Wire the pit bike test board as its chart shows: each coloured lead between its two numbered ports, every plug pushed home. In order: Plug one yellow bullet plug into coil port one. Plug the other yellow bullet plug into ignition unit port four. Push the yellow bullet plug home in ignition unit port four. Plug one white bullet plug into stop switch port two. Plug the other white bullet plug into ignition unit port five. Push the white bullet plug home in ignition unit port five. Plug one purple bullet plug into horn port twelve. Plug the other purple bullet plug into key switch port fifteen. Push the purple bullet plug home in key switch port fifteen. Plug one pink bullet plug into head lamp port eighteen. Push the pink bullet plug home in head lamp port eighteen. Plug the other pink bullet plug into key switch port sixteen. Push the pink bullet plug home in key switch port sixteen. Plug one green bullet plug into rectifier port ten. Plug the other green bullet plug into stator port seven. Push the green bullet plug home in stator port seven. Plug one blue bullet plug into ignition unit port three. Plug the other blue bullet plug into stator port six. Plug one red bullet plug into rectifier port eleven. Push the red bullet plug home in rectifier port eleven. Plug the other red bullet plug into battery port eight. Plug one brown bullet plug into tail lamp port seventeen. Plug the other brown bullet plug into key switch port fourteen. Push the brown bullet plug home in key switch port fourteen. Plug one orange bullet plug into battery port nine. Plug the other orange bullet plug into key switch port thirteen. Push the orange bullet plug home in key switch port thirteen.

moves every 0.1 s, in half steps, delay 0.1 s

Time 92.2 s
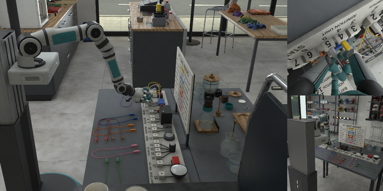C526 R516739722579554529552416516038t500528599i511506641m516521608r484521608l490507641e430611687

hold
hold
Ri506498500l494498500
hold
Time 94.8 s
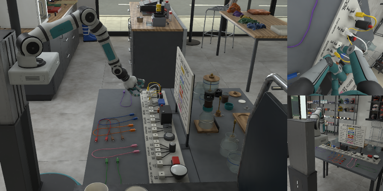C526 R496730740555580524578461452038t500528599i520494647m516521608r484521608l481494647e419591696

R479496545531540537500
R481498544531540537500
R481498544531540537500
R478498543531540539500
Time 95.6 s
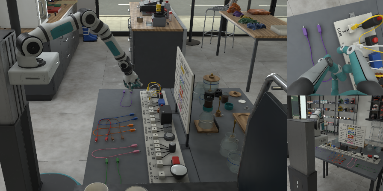C526 R487731760523590537538526411038t500528599i520494647m516521608r484521608l481494647e419595698

R479520545523536542500
R481526537519528536500
R485528529516522528500
R489522519512516521500
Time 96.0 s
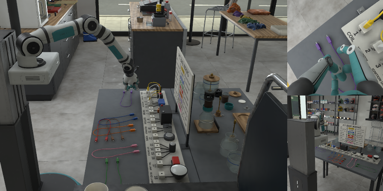C526 R483737770507588546506546411038t500528600i520494647m516521608r484521608l481494647e421604700

R493512512506510513500
R496504505503504505500
hold
hold
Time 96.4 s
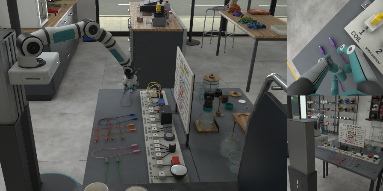C526 R481739772503587550496550413038t500528599i520494647m516521608r484521608l481494647e422611700

R500506507
R500514522
R498526533500498500500
R501530538
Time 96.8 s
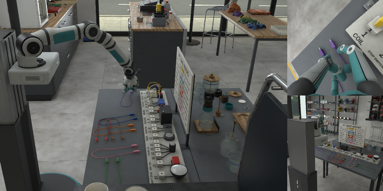C526 R481743777502587550496550413038t500528600i520494647m516521608r484521608l481494647e422617702

R500534529
R499530517
R499522506
R498512501502498499500
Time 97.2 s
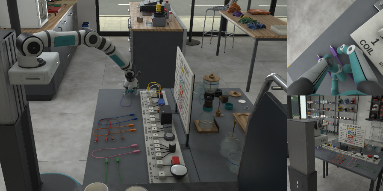C526 R482749782502587549496550413038t500528600i520494647m516521608r484521608l481494647e421625704

hold
R499500498
hold
R498498497
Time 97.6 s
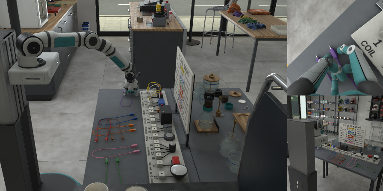C526 R482751782502587550497550413038t500528599i520494647m516521608r484521608l481494647e421628703

Ri494501500l506502500
Ri488503493l512504493
Ri488504493l512504493
Ri488504493l512504493
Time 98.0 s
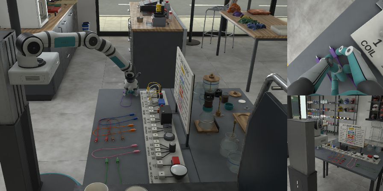C526 R482751782502587550497550413038t500528600i513496644m516521608r484521608l488496644e421628703

Ri488503492l512502492
Ri488501492
hold
Rl512500493
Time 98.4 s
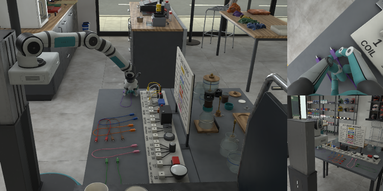C526 R482751782502587550497550413038t500528599i512498642m516521608r484521608l488498643e421628703

Ri489500494
hold
hold
R496478498
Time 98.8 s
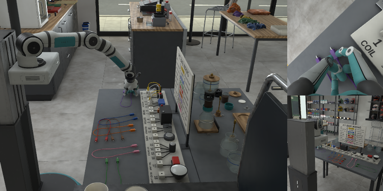C526 R482751782502587550497550413038t500528600i512498643m516521608r484521608l488498643e421628703

R496456498
R494426502499496498500
R488404503497490495500
R479384512494480492500
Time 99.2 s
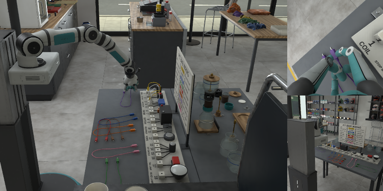C526 R481740783502587550500550413038t500528599i512498643m516521608r484521608l488498643e421619704

R468376517494472487500
R459372522494468487500
R456372524494466487500
R456372524496466486500
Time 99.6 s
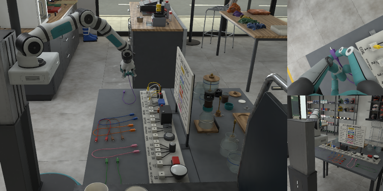C526 R474713787500589547522545414038t500528600i512498643m516521608r484521608l488498643e415596704

R456372524496466486500
R456372524496464486500
R457372526496464486500
R457372526497464488500
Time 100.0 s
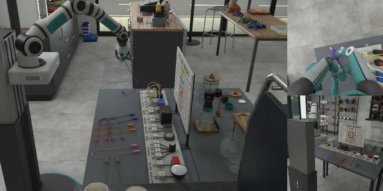C526 R465686792499590544549539422038t500528599i512498643m516521608r484521608l488498643e406578703

R456372524498464487500
R461372521499466484500
R468372514499468484500
R479372497500472486500
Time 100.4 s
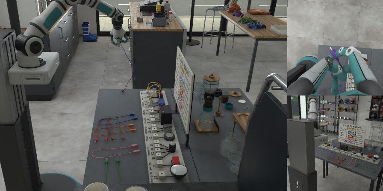C526 R457658797498591542571531437038t500528599i512498643m516521608r484521608l488498643e396565700

R489376476500476486500
R496386443498480487500
R499404412499484488500
R499436390499488491500
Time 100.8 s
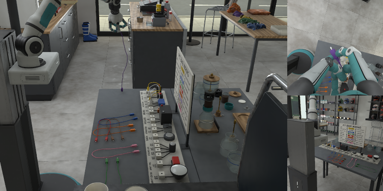C526 R455633790501591542584522450038t500528600i512498643m516521608r484521608l488498643e388554691

R499466379496490493500
R498488377492492496500
R498496377492494496500
R499500376493496497500
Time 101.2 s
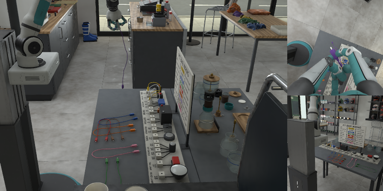C526 R455626764503592540588516456038t500528599i512498643m516521608r484521608l488498643e380543675

R499500376493496497500
R498500374493498497500
R498500374494498494500
R499500376494500494500
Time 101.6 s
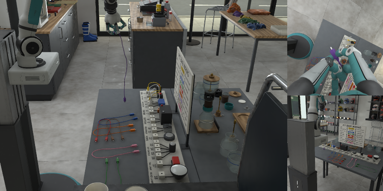C526 R456626737505593537590512458038t500528600i512498643m516521608r484521608l488498643e372537663

R499500376495502496500
R498500374497502495500
R498500374496504493500
R498500374493506493500
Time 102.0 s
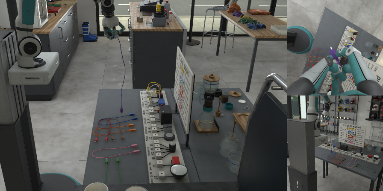C526 R456626710509593535590507457038t500528599i512498643m516521608r484521608l488498643e362534654

R499500376493506493500
R499500376496508493500
R499500376496510493500
R498500374493510493500
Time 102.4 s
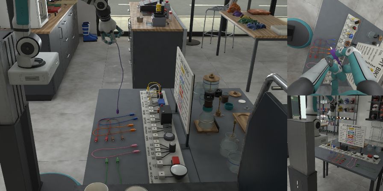C526 R456626683516594531588501452038t500528600i512498643m516521608r484521608l488498643e352534649

R498502374493510493500
R501502375493510493500
R501502375493510493500
R501500375491510494500
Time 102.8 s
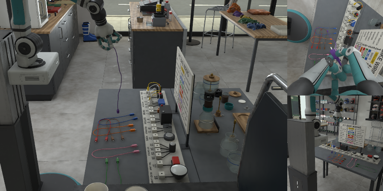C526 R457626656523594526584494447038t500528599i512498643m516521608r484521608l488498643e347534649

R501504375492510496500
R501522375493510500500
R502544379493508504500
R503576395492508506500
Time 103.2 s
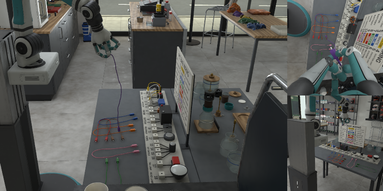C526 R457629630526594521581490442038t500528600i512498643m516521608r484521608l488498643e350534649

R505604417489510502500
R511618452483506497500
R521618481478502493500
R543612503475496488500
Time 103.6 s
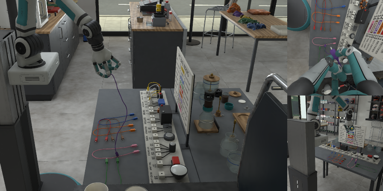C526 R459652615527596511578485440038t500528599i512498643m516521608r484521608l488498643e364535643

R564608513472490483500
R577604519471488478500
R583602520472488475500
R583600520472488473500
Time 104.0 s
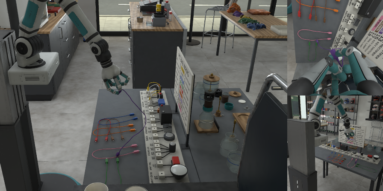C526 R474675617539592495579464451038t500528599i512498643m516521608r484521608l488498643e382540639

R583600520476488471500
R581600518476488468500
R580598519478488467500
R577596519482486466500
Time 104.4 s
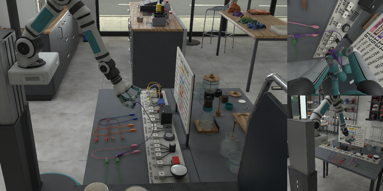C526 R493696621558580484573440467038t500528600i512498643m516521608r484521608l488498643e406554639

R573594516483486468500
R570590516485486469500
R567584514486486471500
R554570512487488477500
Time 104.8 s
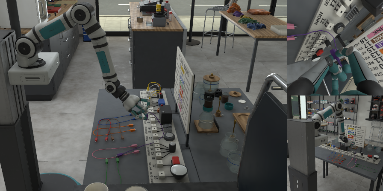C526 R510716624576563482561422482038t500528599i512498643m516521608r484521608l488498643e426577639

R540554510493492486500
R525534505496494491500
R513518501
R504508499
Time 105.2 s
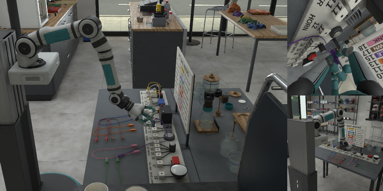C526 R518726626582555484554416490038t500528600i512498643m516521608r484521608l488498643e434594640

R500502500
hold
hold
hold
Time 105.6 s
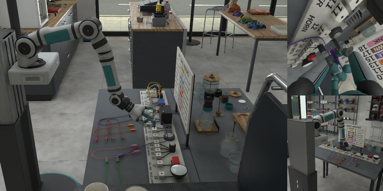C526 R519726626582554484553416490038t500528599i512498643m516521608r484521608l488498643e435595640

hold
hold
R498500501
hold
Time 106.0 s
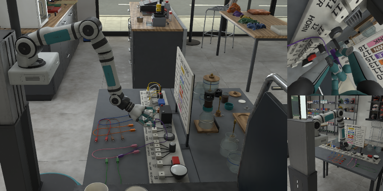C526 R519726626582554484553416490038t500528600i512498643m516521608r484521608l488498643e435596640

hold
hold
hold
hold
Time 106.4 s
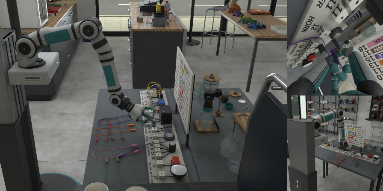C526 R519726626582554484553416490038t500528599i512498643m516521608r484521608l488498643e435596640

hold
hold
R504518499
R510538501502500499500
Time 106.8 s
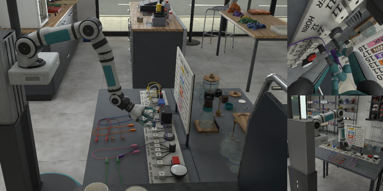C526 R519727626582554484553416490038t500528600i512498643m516521608r484521608l488498643e435596640

R507542500
R502532499
R497524499
R497520499
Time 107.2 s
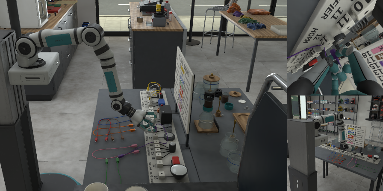C526 R521735627583554484553416489038t500528599i512498643m516521608r484521608l488498643e437604640

R497516499
R497512499
R497510499
R497512499
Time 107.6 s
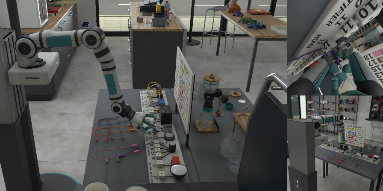C526 R521739627583554484553416489038t500528600i511500642m516521608r484521608l489499642e438608640

hold
hold
hold
R501508497500486500500
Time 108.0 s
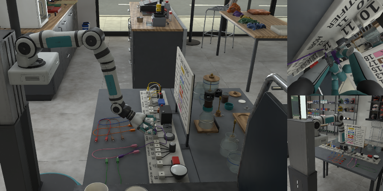C526 R520739627583554484553416489038t500528599i512501641m516521608r484521608l488501642e438609640

R501512494500472500500
R500512493501466502500
R498510494501464502500
R497510495501464502500
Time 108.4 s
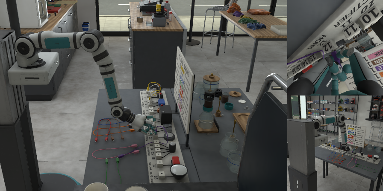C526 R521740626584554501554416500038t500528599i512503641m516521608r484521608l489502641e437610633

R497510495501464502500
R497510495501464502500
R495510496501470502500
R494510499499488503500
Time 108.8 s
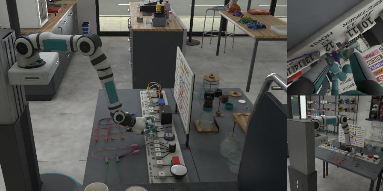C526 R521741626582553522552416513038t500528600i512504641m516521608r484521608l489502641e435612624

R497510502498508501500
R497508507500524500500
R497506507500534500500
R497506507500540500500
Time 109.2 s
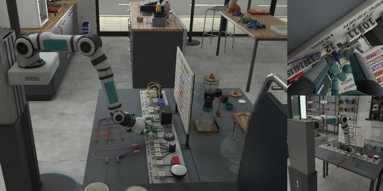C526 R521741626583553515553415509038t500528599i512503641m516521608r484521608l489502641e436612625

R499506506501540502500
R499508506499540503500
R501510504498536501500
R498512501
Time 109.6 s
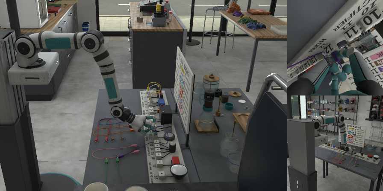C526 R521742627584554491553416493038t500528600i511502640m516521608r484521608l488503642e438611635

R499510498501498502500
R498506494501484502500
R498500494498478501500
R498496494498476501500
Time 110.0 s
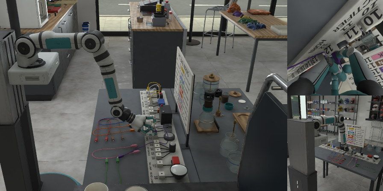C526 R521742627584554493553416495038t500528599i512502641m516521608r484521608l488504641e438611636

R498494497501476502500
R498496497501484502500
hold
hold
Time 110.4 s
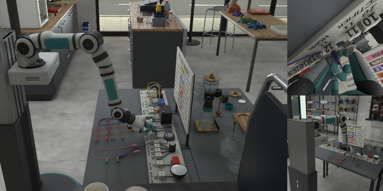C526 R521741626584554505554416503038t500528600i513500642m516521608r484521608l489500642e437610630

Ri506498500l494498500
hold
Ri506497500l495497500
Ri505497500l495497500
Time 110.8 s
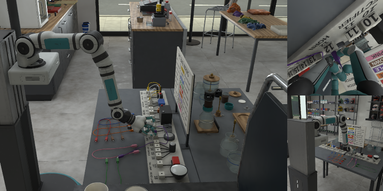C526 R521741626584554505554416502038t500528599i518498642m516521608r484521608l484498642e437610630

Ri505496502l494496503
Ri501497503l497497503
Ri498499502l501498502
Ri497500501l502499502
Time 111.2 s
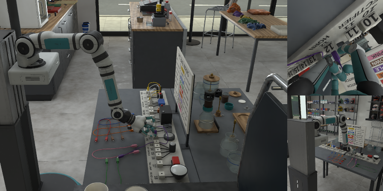C526 R521741626584554505554416503038t500528599i521494645m516521608r484521608l480495644e437610630

Ri499500502l501499502
hold
hold
R487488499501500502500
R472476497501500504500
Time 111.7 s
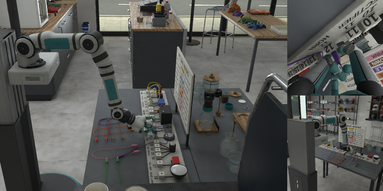C526 R521741626584554505554416503038t500528599i520494647m516521608r484521608l481494646e437610630

R454462492496500515500
R442454485488496529500
R449458474480492539500
R459470463477490544500
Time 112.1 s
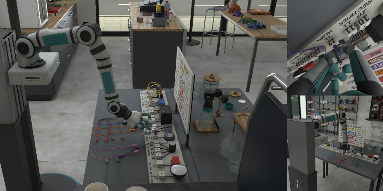C526 R512734624577564503564423506038t500528599i520494647m516521608r484521608l481494646e434597629

R465480458475490545500
R470486458474488548500
R472490458477486549500
R474492460479486548500
